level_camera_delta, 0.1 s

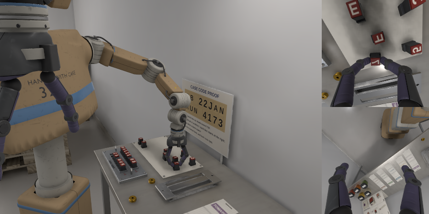R -165 150 303, 0 100 0, 28 0 96, 126, tips 0 -74 146, 0 74 147. L 75 598 1004, 0 100 0, 98 0 20, 19, tips 0 18 146, 0 -18 147. Base. Camera 630, 0 30 95, 100 0 0

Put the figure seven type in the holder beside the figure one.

R500500500500500500500i500500500 L500500500500500500483t500489495i500517492 B500500500
